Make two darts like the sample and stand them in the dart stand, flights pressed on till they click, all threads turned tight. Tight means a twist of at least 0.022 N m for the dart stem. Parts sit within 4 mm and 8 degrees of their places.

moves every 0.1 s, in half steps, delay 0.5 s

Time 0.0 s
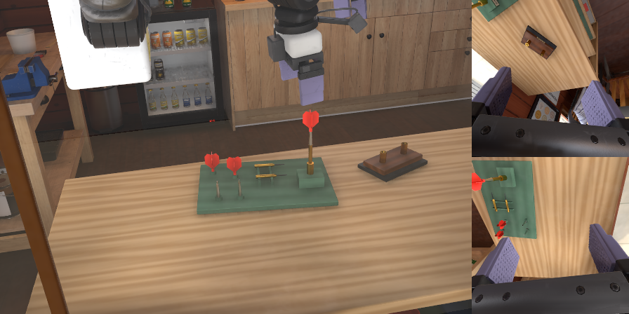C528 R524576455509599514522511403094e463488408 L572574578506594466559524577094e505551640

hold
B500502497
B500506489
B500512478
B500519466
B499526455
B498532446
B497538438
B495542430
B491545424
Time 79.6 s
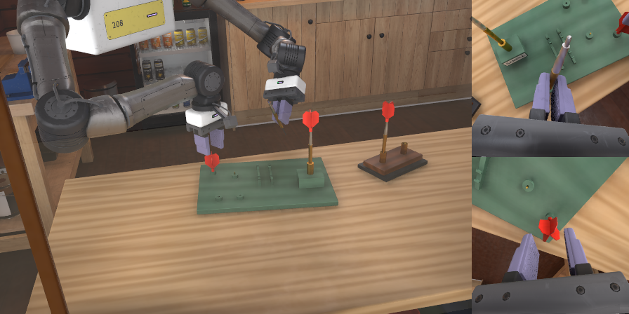C528 R476637523500600500431500428036e407595480 L520627537479570432418525551007e528606649

R500552500
R500556500
R500550500501500498497
R500538500
R500524500
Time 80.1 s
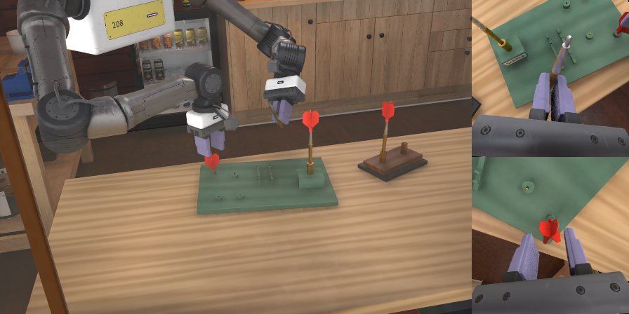C528 R476640523500600500430500428036e406597481 L521627537479570432418525551007e528606649

hold
hold
R500500500500500500497
hold
R500500500500500500497
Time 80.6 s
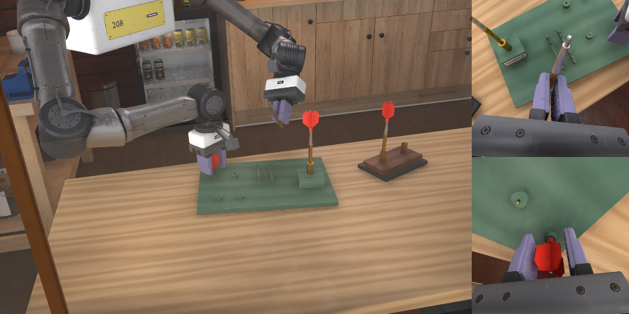C528 R476652523501600500430501429036e405601483 L520627537479570432418525551007e528606649

hold
R500500500500500500497
hold
R500500500500500500497
hold
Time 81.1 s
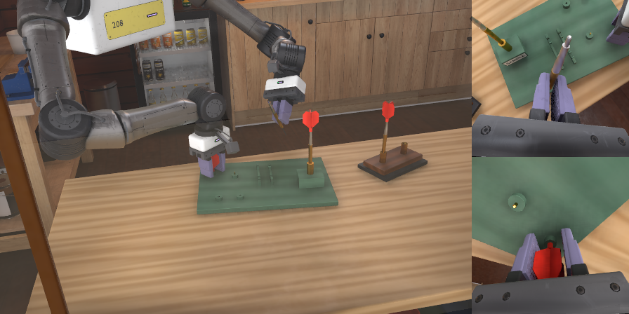C528 R476653523501600500430501429030e405601483 L520627537479570432418525551007e528606649

hold
R500488500
R502476501
R508464501501500498500
R518454505501502496500
R529434509504504491500
R541418511507504488500
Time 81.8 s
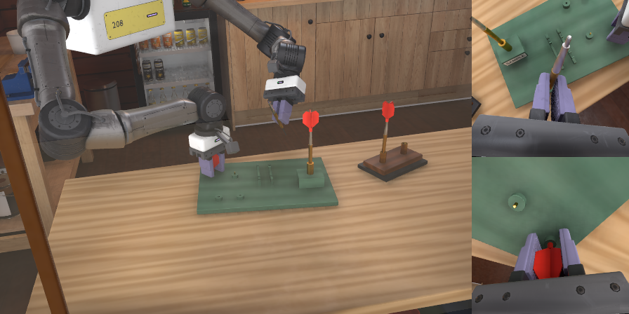C528 R476652523501600500430501429026e405601483 L520627537479570432418525551007e528606649

R547408511508504486500
R553408512508504484500
R559412514509504482500
R566418518512506479500
R572426519513506477500
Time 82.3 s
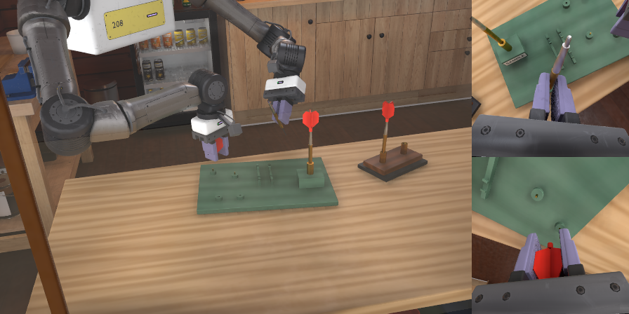C528 R482637524507600503429507430026e409597482 L520627537479570432418525551007e528606649

R576438520514506475500
R572454519513506477500
R561468514512506481500
R543482510507504488500
R526490505504502491500
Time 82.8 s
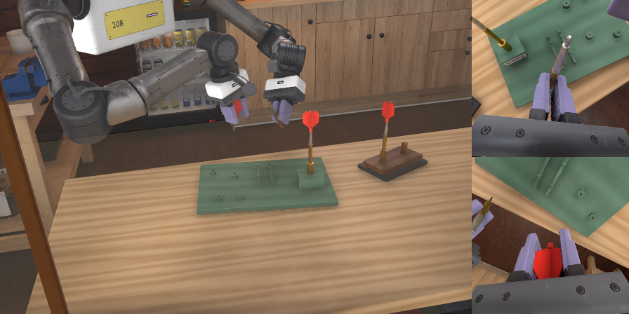C528 R498615528524597511428525435026e419591482 L520627537479570432418525551007e528606649

R512496502
hold
hold
hold
R501506503502500501500
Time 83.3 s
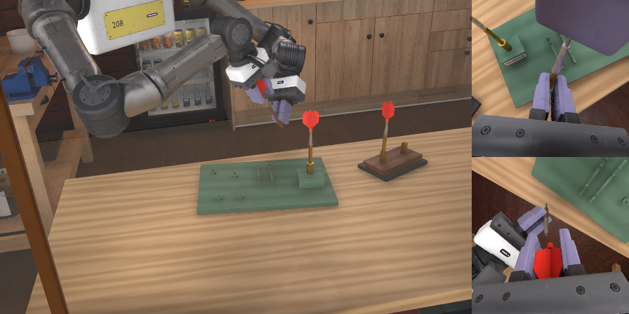C528 R512607532538591518431541440026e426590486 L521627537479570432418525551007e528606649

R503512503502498501500
R507518505
R509520505
R507518503
R506514502
R506516502 L498496499
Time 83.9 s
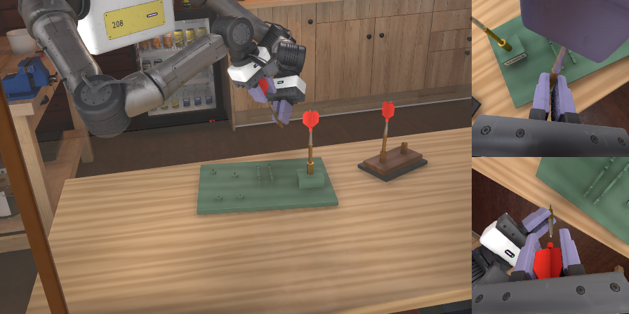C528 R512608532539590518431542441026e426591487 L520627537479570432418525551007e528606649

R507520503 L496490499497502501500
R509522504 L495488496495502502500
R509524505 L493486495
R507522505 L493484495495502502500
R505518504 L493482497495502502500
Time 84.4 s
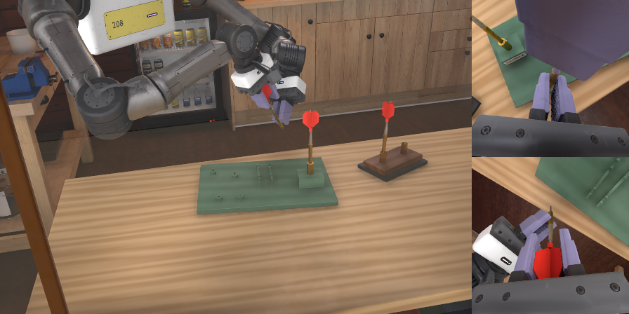C528 R514612533538590519432542440026e426592488 L521627537479570432417525551007e528606649

R504516501 L493482495493502502500
R503518503 L493480495
hold
L493482495
R502512501 L495486496495502502500
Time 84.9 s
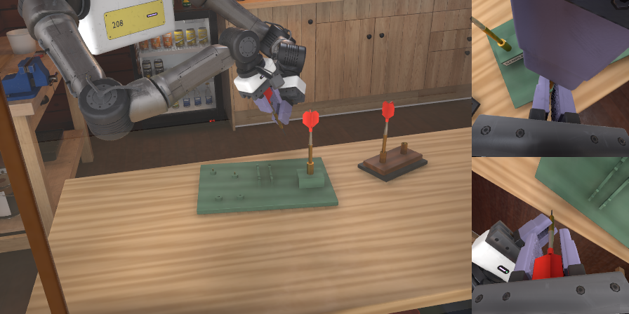C528 R515615534539590519432542440026e427594489 L520627537478570432417524551007e528606649

R500506500 L497494497497500501500
R498502499 L501498498501500498500
R497500501 L502502501
R497498501
L502504501
hold
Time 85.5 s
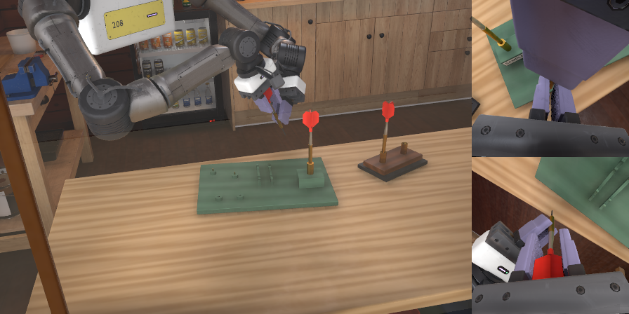C528 R515614533539590519432542440026e427594489 L520627537478569431417524551007e527606649

hold
R498498499500500500514
hold
hold
hold
hold
